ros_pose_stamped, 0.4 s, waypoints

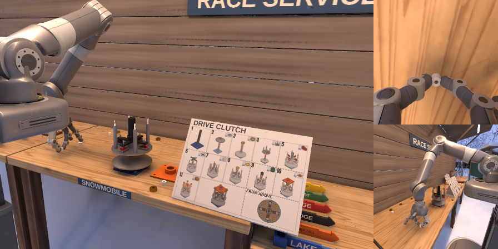R 380 335 43, 1 0 -100, 95 30 0, 11, tips 0 -17 175, 30 112 167, 0 17 177, -30 112 167. Base. Camera -293 -740 496, 84 48 -27, 50 -86 5
pose: {position: {x: 0.3805, y: 0.3354, z: 0.0431}, orientation: {x: 0.590, y: 0.807, z: 0.000, w: 0.003}}
gripper: {position: 0.0111}
thumb: {thumb_x: 0.0000, thumb_y: -0.0175, thumb_z: 0.1753}
index: {index_x: 0.0303, index_y: 0.1119, index_z: 0.1667}
middle: {middle_x: 0.0000, middle_y: 0.0169, middle_z: 0.1774}
ring: {ring_x: -0.0303, ring_y: 0.1123, ring_z: 0.1669}
base: {forward: 0.0000, left: 0.0000, turn_left: 0.000}

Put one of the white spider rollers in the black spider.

pose: {position: {x: 0.3983, y: 0.2705, z: 0.1232}, orientation: {x: 0.505, y: 0.863, z: -0.001, w: -0.001}}
gripper: {position: 0.0000}
thumb: {thumb_x: 0.0000, thumb_y: -0.0067, thumb_z: 0.1714}
index: {index_x: 0.0303, index_y: 0.0991, index_z: 0.1745}
middle: {middle_x: 0.0000, middle_y: -0.0001, middle_z: 0.1705}
ring: {ring_x: -0.0303, ring_y: 0.0991, ring_z: 0.1751}
